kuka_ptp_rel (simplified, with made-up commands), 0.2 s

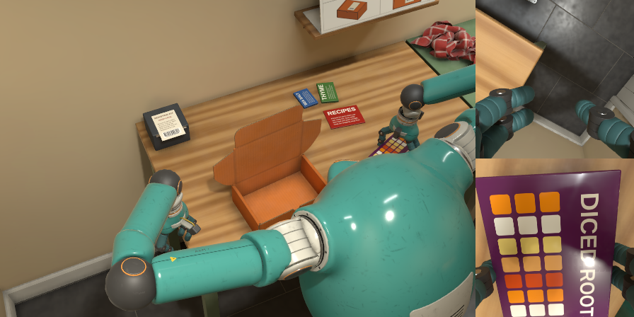R joints 56 100 -72 135 77 -61 -140, 281 -360 41, 0 0 -100, -97 -24 0, 94, tips 0 -57 146, 12 54 147, -12 54 147. L joints 28 108 -26 132 98 -72 -27, 300 378 138, -1 0 -100, -35 94 0, 36, tips 0 27 146, 12 -26 147, -12 -27 147. Torso joints 472. Base. Camera -435 619 1364, 55 -32 -77, -52 -85 -2

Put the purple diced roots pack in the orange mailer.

R: PTP_REL {A1 3.24, A2 4.20, A3 3.16, A4 2.02, A5 6.99, A6 -2.90, A7 -2.61}
R: GRIP(78.9)
L: PTP_REL {A1 0.07, A2 -0.16, A3 0.02, A4 -0.03, A5 -0.06, A6 -0.18, A7 0.07}
L: GRIP(36.0)
